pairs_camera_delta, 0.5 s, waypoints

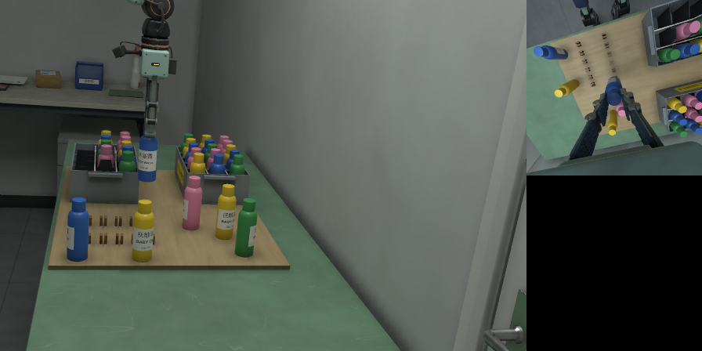R -270 -119 1521, -11 95 28, -23 -30 93, 28. Base. Camera 609, 11 -95 -28

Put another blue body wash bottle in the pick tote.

position x=-126 y=-71 z=+140 rotation rx=+0.2 ry=-0.1 rz=+0.3 grip=-26 | base forward=+0 left=+0 turn_left=+0.0
